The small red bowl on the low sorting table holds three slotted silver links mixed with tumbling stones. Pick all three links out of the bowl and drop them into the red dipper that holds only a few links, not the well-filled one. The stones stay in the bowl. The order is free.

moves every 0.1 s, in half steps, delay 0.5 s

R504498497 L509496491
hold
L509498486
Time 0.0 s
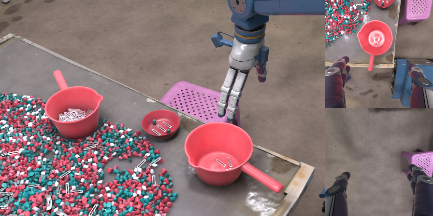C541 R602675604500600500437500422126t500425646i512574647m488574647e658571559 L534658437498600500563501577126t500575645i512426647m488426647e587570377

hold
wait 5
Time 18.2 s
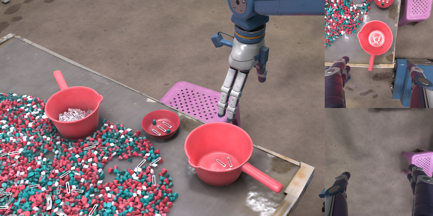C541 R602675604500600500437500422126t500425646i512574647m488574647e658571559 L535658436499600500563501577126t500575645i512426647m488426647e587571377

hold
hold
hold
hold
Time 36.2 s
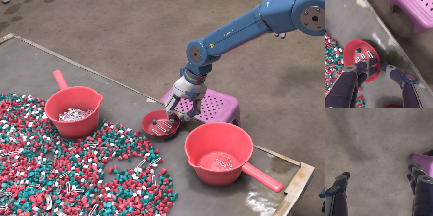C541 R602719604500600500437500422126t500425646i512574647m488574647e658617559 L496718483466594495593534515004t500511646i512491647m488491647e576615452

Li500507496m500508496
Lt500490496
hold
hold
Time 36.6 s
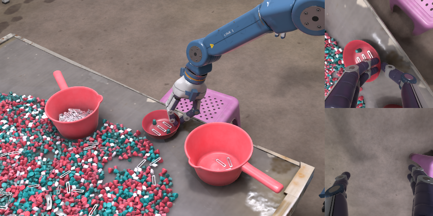C541 R602719604500600500437500422126t500425646i512574647m488574647e658617559 L496718483466594495593534515000t500510645i512493646m488492647e576615452

hold
hold
hold
hold
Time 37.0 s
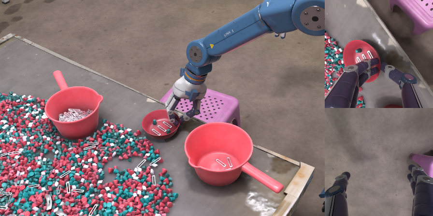C541 R602719604500600500437500422126t500425646i512574647m488574647e658617559 L496718483466594495593534515000t500510645i512493646m488492646e576615452

hold
hold
hold
hold
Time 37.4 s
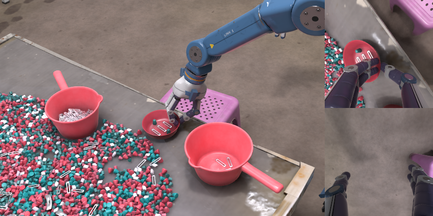C541 R602719604500600500437500422126t500425646i512574647m488574647e658617559 L496718483466594495593534515000t500510645i512493646m488492646e576615452

hold
hold
hold
hold
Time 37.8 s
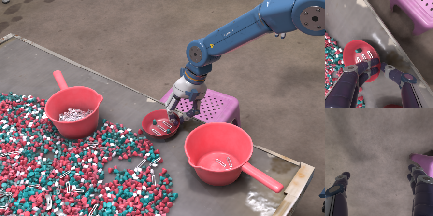C541 R602719604500600500437500422126t500425646i512574647m488574647e658617559 L496718483466594495593534515000t500510645i512493646m488492646e576615452

hold
hold
hold
hold
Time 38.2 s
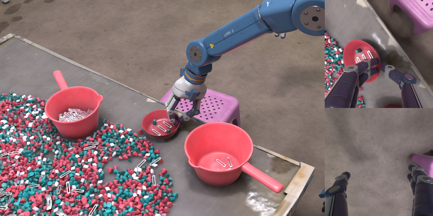C541 R602719604500600500437500422126t500425646i512574647m488574647e658617559 L496718483466594495593534515000t500510645i512493646m488492646e576615452

hold
hold
hold
hold
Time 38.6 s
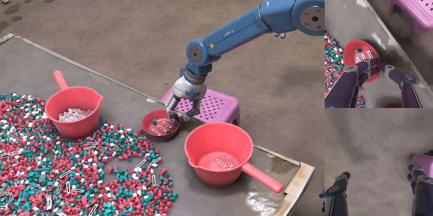C541 R602719604500600500437500422126t500425646i512574647m488574647e658617559 L496718483466594495593534515000t500510645i512493646m488492646e576615452

hold
hold
hold
hold
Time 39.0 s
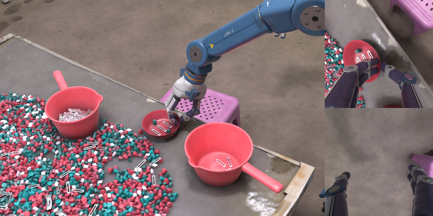C541 R602719604500600500437500422126t500425646i512574647m488574647e658617559 L496718483466594495593534515000t500510645i512493646m488492646e576615452

hold
hold
hold
hold
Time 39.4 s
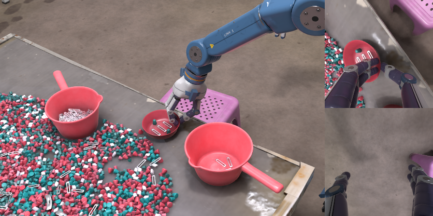C541 R602719604500600500437500422126t500425646i512574647m488574647e658617559 L496718483466594495593534515000t500510645i512493646m488492646e576615452

hold
hold
hold
hold
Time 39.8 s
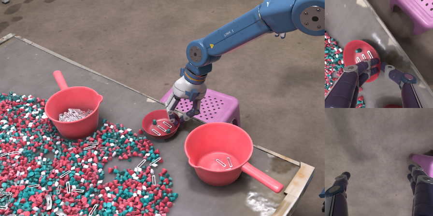C541 R602719604500600500437500422126t500425646i512574647m488574647e658617559 L496718483466594495593534515000t500510645i512493646m488492646e576615452

hold
hold
hold
hold
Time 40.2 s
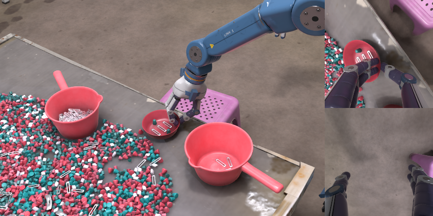C541 R602719604500600500437500422126t500425646i512574647m488574647e658617559 L496718483466594495593534515000t500510645i512493646m488492646e576615452

hold
L507498495
L512498493
L520496490
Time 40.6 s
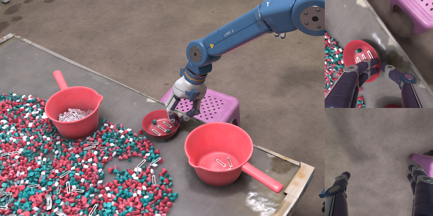C541 R602719604500600500437500422126t500425646i512574647m488574647e658617559 L496718483466594495593534515000t500510645i512493646m488492646e576615452

L528496489
L536498486
L539498483
L541498484
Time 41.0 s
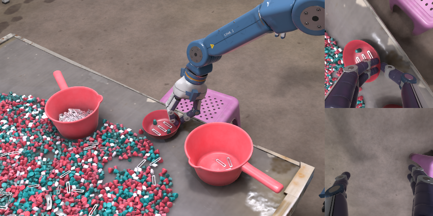C541 R602719604500600500437500422126t500425646i512574647m488574647e658617559 L497718483466594495593534515000t500510645i512493646m488492646e576614451

L541498484
L536498484
L531498486
L523498489
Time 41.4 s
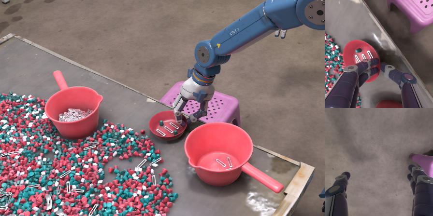C541 R602720604500600500437500422126t500425646i512574647m488574647e658617559 L503718481466594495593534515000t500509645i512493646m488492646e578609449

L517498493t500492497i500505499m500507498
L510498494t500497499i500502499m500502499
Lt500501500i500499500m500499500
Lt500503500i500497500m500497500
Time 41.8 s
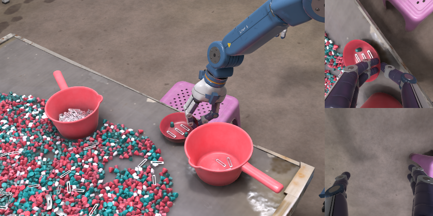C541 R602719604500600500437500422126t500425646i512574647m488574647e658617559 L511718478466594495593534515000t500509645i512493646m488492646e580604446

Lt500505500i500495500m500495500
Lt500508500i500492500m500492500
Lt500506500i500494500
Lt500503500m500496500
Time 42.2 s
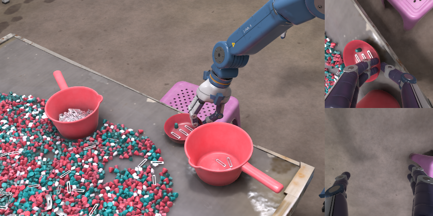C541 R602719604500600500437500422126t500425646i512574647m488574647e658617559 L512718478466594495593534515003t500511645i512491646m488491647e580603446

hold
Li500499500
hold
hold
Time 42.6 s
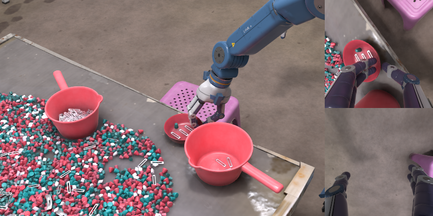C541 R602719604500600500437500422126t500425646i512574647m488574647e658617559 L512718478466594495593534515017t500518645i512484646m488484647e580603446

hold
L508488497
L510476498500498500500t500499500m500501500
L510464498503488495500t500494499i500504499m500505499
